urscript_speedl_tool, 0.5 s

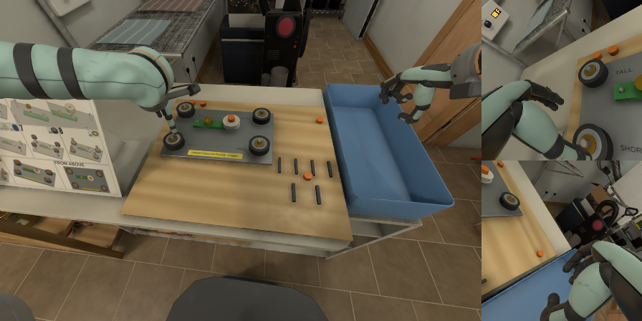R 302 260 298, 0 100 0, -22 0 98, 22, tips 13 16 90, 14 63 91, 5 37 62. L -207 339 369, 0 100 0, 57 0 -82, 71, tips 13 2 105, 17 -82 106, 4 -82 105. Base. Head 7 42. Camera 445, -2 82 57, 100 3 0

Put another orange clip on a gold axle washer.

speedl(in_tool([-0.001, 0.001, 0.001, 0.00, 0.00, 0.00]), a=5) # right
rq_move(187) # right
set_thumb([0.000, 0.000, 0.000]) # right
set_index([0.000, 0.000, 0.000]) # right
set_middle([0.000, 0.000, 0.000]) # right
speedl(in_tool([0.128, -0.153, 0.024, 0.00, 0.00, -0.30]), a=5) # left
rq_move(121) # left
set_thumb([0.000, -0.018, 0.000]) # left
set_index([0.000, 0.016, 0.000]) # left
set_middle([0.000, 0.020, 0.000]) # left
set_base([0.000, 0.000, 0.000])
set_head([0.00, 0.00])
